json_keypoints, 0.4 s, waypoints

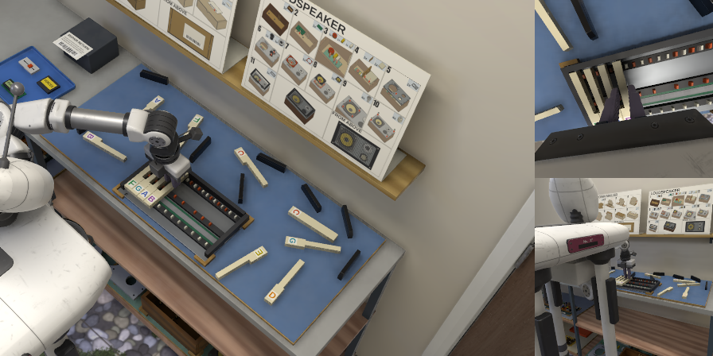R 600 36 60, 11 0 -99, -1 -100 0, 16. Base. Camera -78 -715 1480, 48 33 -81, 65 -76 7
{"arm": {"points": [586.3, 35.1, 179.7, 600.2, 53.7, 60.5, 599.9, 17.3, 60.4]}, "base": [0.0, 0.0, 0.000]}

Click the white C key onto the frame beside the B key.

{"arm": {"points": [640.2, 3.9, 184.2, 656.4, 30.9, 66.0, 635.6, -11.6, 63.0]}, "base": [-0.1, -0.5, 0.000]}
